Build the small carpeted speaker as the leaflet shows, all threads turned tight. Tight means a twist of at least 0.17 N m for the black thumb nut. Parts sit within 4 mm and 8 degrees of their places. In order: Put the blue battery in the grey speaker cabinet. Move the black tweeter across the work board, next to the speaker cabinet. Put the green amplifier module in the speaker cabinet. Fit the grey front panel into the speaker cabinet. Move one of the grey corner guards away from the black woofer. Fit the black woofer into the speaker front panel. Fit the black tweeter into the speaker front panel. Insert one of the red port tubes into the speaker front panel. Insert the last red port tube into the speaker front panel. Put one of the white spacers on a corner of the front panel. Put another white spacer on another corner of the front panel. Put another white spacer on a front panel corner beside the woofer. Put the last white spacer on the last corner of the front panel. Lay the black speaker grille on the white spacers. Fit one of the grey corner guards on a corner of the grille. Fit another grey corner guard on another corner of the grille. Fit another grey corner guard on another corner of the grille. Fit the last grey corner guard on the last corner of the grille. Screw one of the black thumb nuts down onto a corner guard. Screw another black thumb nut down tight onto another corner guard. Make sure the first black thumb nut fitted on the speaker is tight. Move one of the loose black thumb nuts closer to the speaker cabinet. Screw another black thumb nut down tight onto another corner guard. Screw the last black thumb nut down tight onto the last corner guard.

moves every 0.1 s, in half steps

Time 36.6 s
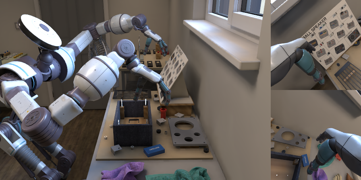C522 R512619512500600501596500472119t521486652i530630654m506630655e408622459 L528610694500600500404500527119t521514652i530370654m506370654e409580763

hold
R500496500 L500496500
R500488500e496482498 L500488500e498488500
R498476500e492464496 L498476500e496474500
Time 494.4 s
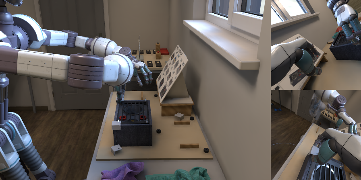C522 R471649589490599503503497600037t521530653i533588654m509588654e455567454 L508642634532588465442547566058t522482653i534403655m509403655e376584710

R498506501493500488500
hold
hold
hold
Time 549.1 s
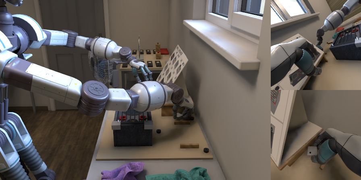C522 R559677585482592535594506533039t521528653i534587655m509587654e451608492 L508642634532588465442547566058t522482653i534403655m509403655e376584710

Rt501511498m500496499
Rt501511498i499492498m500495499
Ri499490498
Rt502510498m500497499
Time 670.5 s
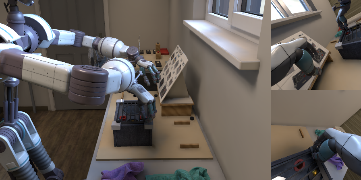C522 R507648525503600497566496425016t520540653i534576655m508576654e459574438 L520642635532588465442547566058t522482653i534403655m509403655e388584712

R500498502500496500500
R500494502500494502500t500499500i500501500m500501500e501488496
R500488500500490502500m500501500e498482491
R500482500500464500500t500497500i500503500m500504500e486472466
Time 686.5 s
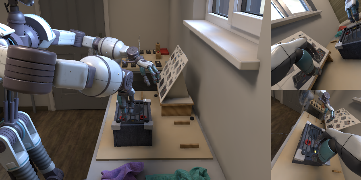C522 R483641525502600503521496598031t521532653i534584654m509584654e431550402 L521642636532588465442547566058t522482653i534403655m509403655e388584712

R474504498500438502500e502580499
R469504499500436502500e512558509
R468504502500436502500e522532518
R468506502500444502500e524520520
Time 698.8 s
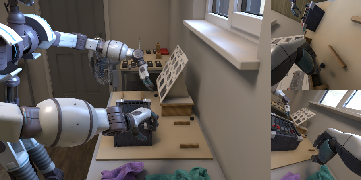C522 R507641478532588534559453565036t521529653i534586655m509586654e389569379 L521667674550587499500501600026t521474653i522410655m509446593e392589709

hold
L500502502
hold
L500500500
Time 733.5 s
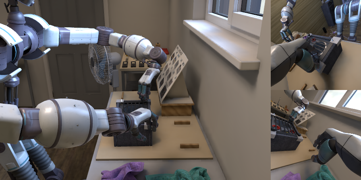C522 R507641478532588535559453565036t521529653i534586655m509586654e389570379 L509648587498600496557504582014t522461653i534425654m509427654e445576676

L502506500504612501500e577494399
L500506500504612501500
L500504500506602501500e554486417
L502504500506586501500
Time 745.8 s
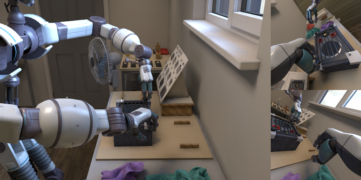C522 R507641478532588535559453565036t521529653i534586655m509586654e389570379 L509645588500600497469503595028t521466653i534418655m509418655e430561692

L496498499499450498500
L497498497500458498500
L498500500500464500500e493476504
L498502500498468500500
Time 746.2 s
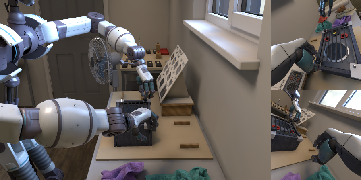C522 R507641478532588535559453565036t521529653i534586655m509586654e389570379 L508645588501600498442503581028t521466653i534418655m509418655e427555694

L500500500500468498500
L498500500500466498500
L498500500500464500500e498502501
L499500498500462500500
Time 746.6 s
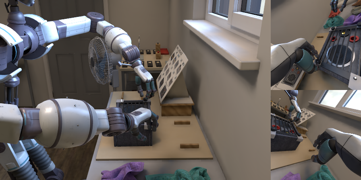C522 R507641478532588535559453565036t521529653i534586655m509586654e389570379 L508645588502600498423503564028t521466653i534418655m509418655e426555695

L499500496500456500500
L499502498500444500500
L500500498500432498500e518524486
L500498498500420498500
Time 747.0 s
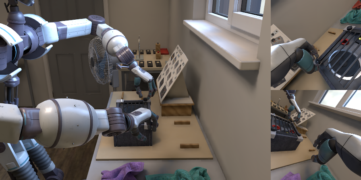C522 R507641478532588535559453565036t521529653i534586655m509586654e389570379 L508645588503600499403503526028t521466653i534418655m509418655e428559694

L501498496500408498500e557520452
L499504496502400500500
L501508494502392500500e588524413
L501510494504392501500e586526404
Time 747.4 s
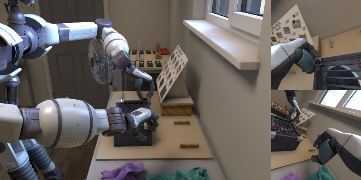C522 R507641478532588535559453565036t521529653i534586655m509586654e389570379 L508646587503600499412503453028t521466653i534418655m509418655e441564682

L501516496504404501500e575532407
L499522498506426501500e555532427
L498516500504458501500
L498506500504482501500
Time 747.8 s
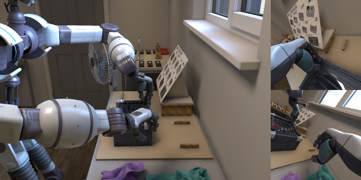C522 R507641478532588535559453565036t521529653i534586655m509586654e389570379 L508648587503600502440504420028t521466653i534418655m509418655e452570668

L498504501501494502500
hold
L500500500
hold
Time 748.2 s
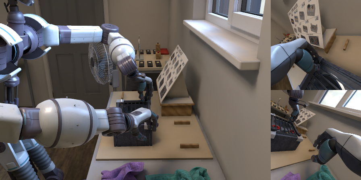C522 R507641478532588535559453565036t521529653i534586655m509586654e389570379 L508649587502600503442503419028t521466653i534418655m509418655e453571667

Lt500498500i500503500m500503500
Lt500496500i500505500m500505500
L498498501500502500500i500505500m500506500
L498498501500504500500t500497501i500505500m500506500
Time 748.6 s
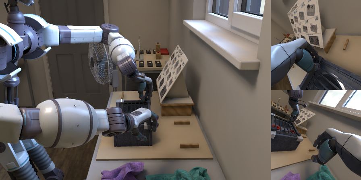C522 R507641478532588535559453565036t521529653i534586655m509586654e389570379 L508649587502600503441503419019t522463653i534423655m509423655e453571667

L500500502500504500500t500497500i500505500m500506500
L500500500500504500500t500501500i500501500m500506500
L500500500500516500500t500495498i499502499m500502498
L498500500500544500500t501488497i499505498m500504497
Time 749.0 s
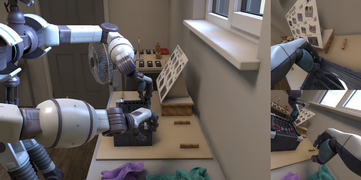C522 R507641478532588535559453565036t521529653i534586655m509586654e389570379 L508649587502600503433503426017t522462653i534424655m509426655e452570669

L498498500500572500500t501485496i499507498m500505497e456472561
L498498501500594500500t501487497
L498496501498606500500t501487496i498508497m500506497e420470589
L498498501498608501500t501485496i498509497m500507497
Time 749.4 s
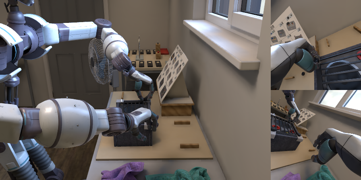C522 R507641478532588535559453565036t521529653i534586655m509586654e389570379 L508649587503600502401503485015t522460653i534423655m509426654e440565683

L500498502498604501500e425474570
L498498501496594501500
L498498501496582501500e459468533
L498498501496566501500
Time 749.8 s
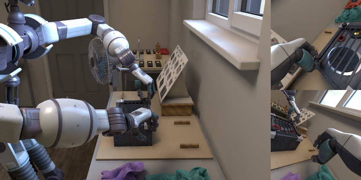C522 R507641478532588535559453565036t521529653i534586655m509586654e389570379 L508649588503600500412503548015t522459653i534423655m509426655e428559694

L498498500498554501500
L498498500498544501500
L498498501498538501500
L498498501498532501500
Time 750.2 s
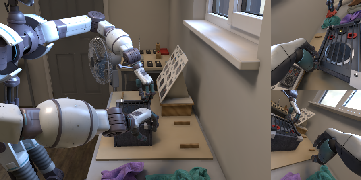C522 R507641478532588535559453565036t521529653i534586655m509586654e389570379 L508649588503600498432503573014t522459653i534423655m509426655e428554694

L498498501500528502500
L498498501500528502500e508488494
L498498500500528502500
L498498500500530502500
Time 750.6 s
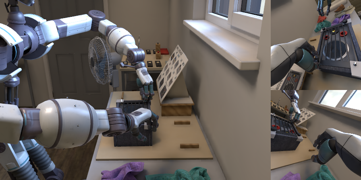C522 R507641478532588535559453565036t521529653i534586655m509586654e389570379 L509649588502600497448503585014t522459653i534423655m509426655e429552693

L498498501500536502500
L498498501500542502500
L498498500501550502500
L498498500501562502500e529536476
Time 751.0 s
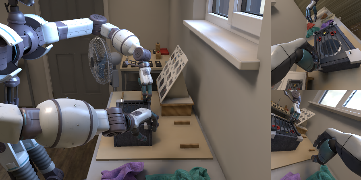C522 R507641478532588535559453565036t521529653i534586655m509586654e389570379 L509649588501600497479503598014t522459653i534423655m509426655e431558692

L498498500500576502500
L500498500499590504500e557532446
L500498500501602504500
L500498500501610502500e580514411
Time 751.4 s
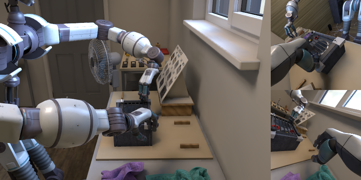C522 R507641478532588535560453565036t521529653i534586655m509586654e389570379 L509649587499600496545504589014t522459653i534423655m509426655e442566681

L500496500501612502500
L498496500504612501500e574496401
L498496500504612501500
L498496500504612501500e556486409
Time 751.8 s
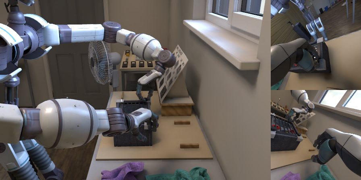C522 R507641478532588535560453565036t521529653i534586655m509586654e389570379 L509649587497600498596504527014t522460653i534424655m509426655e457567662

L500496502504608501500
L500496502504598501500e534478438
L500498502504582501500
L500498502502554499500
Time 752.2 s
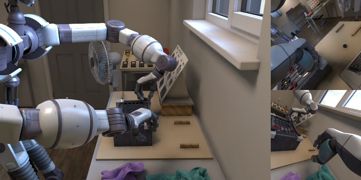C522 R507641478532588535559453565036t521529653i534586655m509586654e389570379 L509649586496600501593504462014t522460653i534424655m509426655e464564649

L500498502502526499500
hold
hold
L501498504
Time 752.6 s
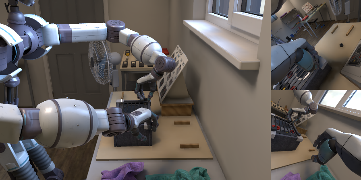C522 R507641478532588535559453565036t521529653i534586655m509586654e389570379 L508649586496600502590504456014t522460653i534424655m509426655e465563647

hold
hold
hold
hold
Lt500486495
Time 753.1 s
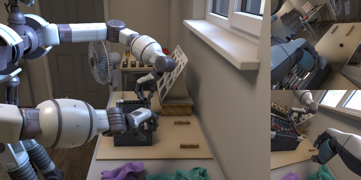C522 R507641478532588535559453565036t521529653i534586655m509586654e389570379 L508649586496600502590504456014t522460653i534424655m509426655e465563647

Lt500493498i499504499m500503499
Lt501500500i500499500m500499500
L501498502498496500500t501500500
L501498502498494500500t501500500i500499500
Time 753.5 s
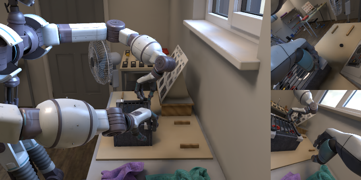C522 R507641478532588535559453565036t521529653i534586655m509586654e389570379 L509648587496600502590504457018t521462653i534423655m509424655e464563647

L500494502500494500500t501500500i500499500m500500499e498492501
L500488500500490500500t500501500i500498500m500499499e497488503
L500482500500464500500t500504500i500495500m500494500e492494515
L500486502500434500500m500493500e486506532
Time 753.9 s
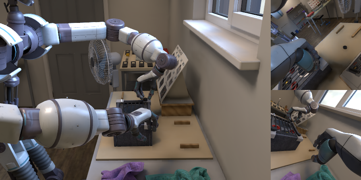C522 R507641478532588535559453565036t521529653i534586655m509586654e389570379 L508646587496600502597504474024t521465653i534420655m509421655e464562649

L501490502500410500500t500503500m500495500e475512550
L501496504498396500500e465514567
L499500504498390500500
L497500503498388500500e441510595
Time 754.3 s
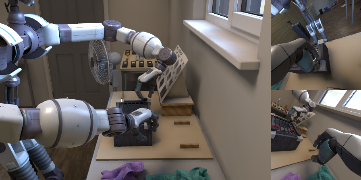C522 R507641478532588535559453565036t521529653i534586655m509586654e389570379 L509645587497600500589503546029t521467653i534418655m509417654e457564661

L498498501496386499500
L496498501497386497500e421494602
L495498503497388497500
L498496501497390497500e419478587
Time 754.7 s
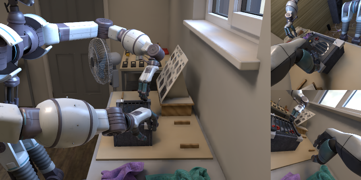C522 R507641478532588535559453565036t521529653i534586655m509586654e389570379 L509645588499600499527501596029t521467653i534418655m509417654e443563680

L496500501496402499500
L496498499494414499500e442466551
L499496498495428497500
L498496500497440497500
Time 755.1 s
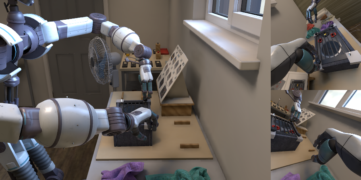C522 R507641478532588535559453565036t521529653i534586655m509586654e389570379 L509645588500600498469502595029t521467653i534418655m509417654e431556691

L494502499498452500500
L496500499499458498500e490462506
L499498498499464498500
L499498498500470500500
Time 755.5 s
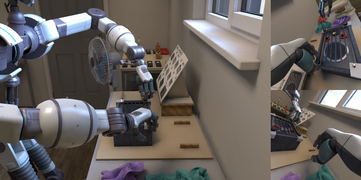C522 R507641478532588535559453565036t521529653i534586655m509586654e389570379 L508645588501600497443503582029t521467653i534418655m509417654e429549693

L500498500500472500500
L498500500500472500500e495490503
L498502500500470500500
L500498498500466498500
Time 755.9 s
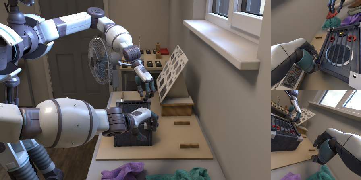C522 R507641478532588535559453565036t521529653i534586655m509586654e389570379 L508645588502600498427503568029t521467653i534418655m509417654e428547693

L500500500500460498500
L498500500500454500500e501524502
L499500498500442500500
L500500498500430498500e523528483
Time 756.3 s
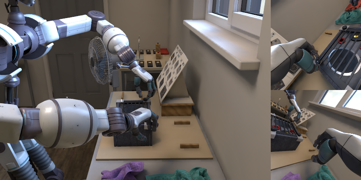C522 R507641478532588535559453565036t521529653i534586655m509586654e389570379 L508645588502600499407502536029t521467653i534418655m509417654e429553693

L501498496500416498500
L501498496500406498500e561518447
L499506496502396500500
L501508496504392501500e589522409
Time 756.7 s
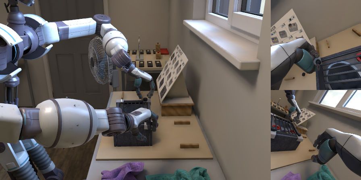C522 R507641478532588535559453565036t521529653i534586655m509586654e389570379 L508645587503600499406503467029t521467653i534418655m509417654e439558684

L501514496504396501500e583524405
L501520496504408501500e569528412
L497522497504434501500e549530434
L498514500504464501500
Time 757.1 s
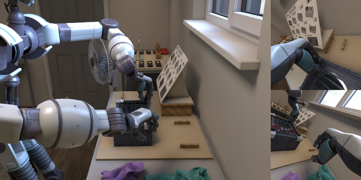C522 R507641478532588535560453565036t521529653i534586655m509586654e389570379 L508649587503600502439503421029t521467653i534418655m509417654e453564668

L498508501503486503500
hold
L498502500
hold
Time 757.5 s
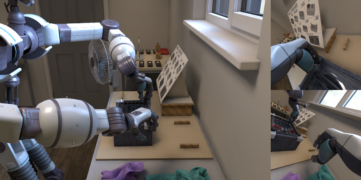C522 R507641478532588535559453565036t521529653i534586655m509586654e389570379 L508649587502600503441503419029t521467653i534418655m509417654e454565666

L500500500500500500500
Lt500495500i500504500m500503500
L500498500t500494500i500506500m500505500
L500496500500502500500t500494500m500505500
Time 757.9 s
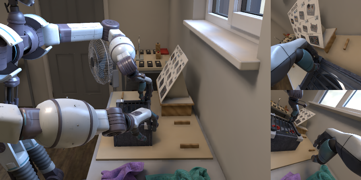C522 R507641478532588535559453565036t521529653i534586655m509586654e389570379 L508649587502600503441503419020t522462653i534422655m509421654e454565666

L500496500500504500500t500495500i500506500m500505500
L500498500500504500500t500500499i500501500m500505500
L500498500500504500500t500500499m500505500
L500498500500520500500m500505500
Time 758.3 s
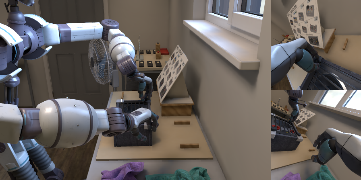C522 R507641478532588535559453565036t521529653i534586655m509586654e389570379 L508649587502600503438503422017t522462653i534423655m509426655e454564667

L498498501500548500500t500496499i499504499m500501499e472480538
L498498501500576500500t501489498i499507498m500503498
L498498501498596500500t501483495i499510497m499505496e432474582
L498498501498606500500t501482495i499510497m499507497
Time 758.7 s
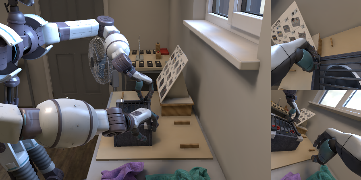C522 R507641478532588535559453565036t521529653i534586655m509586654e389570379 L508649587503600502405503468013t522459653i534424655m509427654e445560678

L498498501498610501500e415478584
L499498504498604501500t501485496i498510497
L500498502496592501500m500508497e443472548
L500500502496578501500
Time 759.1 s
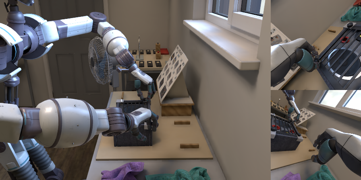C522 R507641478532588535559453565036t521529653i534586655m509586654e389570379 L508649588503600500408502538013t521458653i534424655m508426654e431555691

L500498502496564501500
L500498502498552501500
L498498500498542501500e498482501
L498498500498534501500
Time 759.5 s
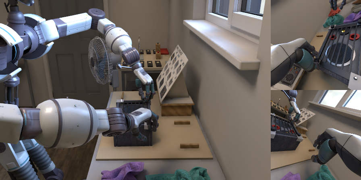C522 R507641478532588535559453565036t521529653i534586655m509586654e389570379 L508649588502600498427503569013t521458653i534424655m509426654e429549693

L498498501498528501500
L498498500500524500500
L498498500500524500500
L498498500500524502500
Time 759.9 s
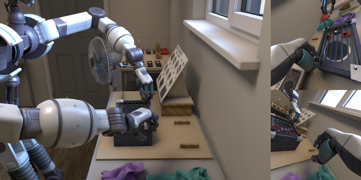C522 R507641478532588535559453565036t521529653i534586655m509586654e389570379 L508648588503600497442504581013t521458653i534424655m509426654e430547692

L498500500500526502500
L498498500500530502500
L498498500500536502500t502487496m500507497
L500500500500542502500t502486496
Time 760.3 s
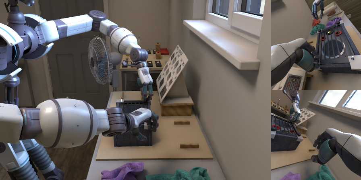C522 R507641478532588535559453565036t521529653i534586655m509586654e389570379 L508648588501600497462503593013t521459653i534425655m509426654e430552692

L500500500500554502500t502485495m500508496
L500500500500568500500e531544477
L500500500502582500500
L500498498502592500500e560530443
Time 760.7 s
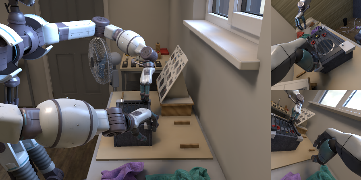C522 R507641478532588535560453565036t521529653i534586655m509586654e389570379 L509648587500600497514503599013t521459653i534425655m509426654e436562687

L500498498501600502500
L500498498501606502500e577514412
L500500500501610502500e577504404
L500498500502610500500
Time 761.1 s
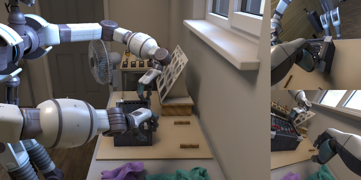C522 R507641478532588535560453565036t521529653i534586655m509586654e389570379 L509648587497600496579505561013t521459653i534425655m509426654e451566671

L500498500504610501500e564480400
L500498500504610499500e557470405
L500498500504610499500
L500498500504606499500e533476434
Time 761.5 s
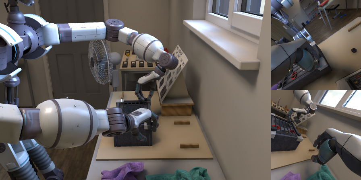C522 R507641478532588535559453565036t521529653i534586655m509586654e389570379 L509649586496600499599504486013t521459653i534425655m509427654e462563653

L500498502504594499500
L500500502504578499500
L500500502502548499500e508484483
L499500504502520499500
